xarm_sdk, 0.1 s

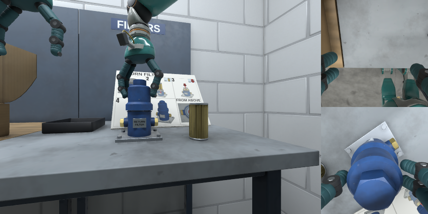R 528 4 127, 0 0 -100, 47 89 0, 67, tips 0 -42 145, 12 42 147, -12 41 146. L 466 236 211, -1 0 -100, 1 -100 0, 96, tips 0 57 146, 12 -56 147, -12 -56 147. Base. Head -7 0. Camera 181 -11 86, 99 -13 0, -13 -99 0
right.set_servo_cartesian([528.4, 4.1, 126.7, 179.8, -0.1, 152.3])
right.set_gripper_position(448)
right.move_thumb(0.0, -42.3, 145.3)
right.move_index(11.5, 41.6, 146.8)
right.move_middle(-11.5, 41.0, 146.4)
left.set_servo_cartesian([465.6, 236.1, 210.9, -180.0, 0.6, 0.5])
left.set_gripper_position(648)
left.move_thumb(0.0, 57.0, 145.7)
left.move_index(11.5, -56.3, 146.7)
left.move_middle(-11.5, -56.3, 146.7)
base.move(0.0, 0.0, 0.0)
head.move(-7.2, 0.1)

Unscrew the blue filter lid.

right.set_servo_cartesian([527.4, 4.2, 127.7, 179.8, -0.1, 146.8])
right.set_gripper_position(382)
right.move_thumb(0.0, -37.3, 145.3)
right.move_index(11.5, 36.6, 146.8)
right.move_middle(-11.5, 36.0, 146.4)
left.set_servo_cartesian([465.0, 236.1, 211.3, -180.0, 0.6, 0.5])
left.set_gripper_position(650)
left.move_thumb(0.0, 57.3, 145.7)
left.move_index(11.5, -56.3, 146.3)
left.move_middle(-11.5, -56.3, 146.3)
base.move(-0.1, 0.0, 0.0)
head.move(-7.2, 0.0)
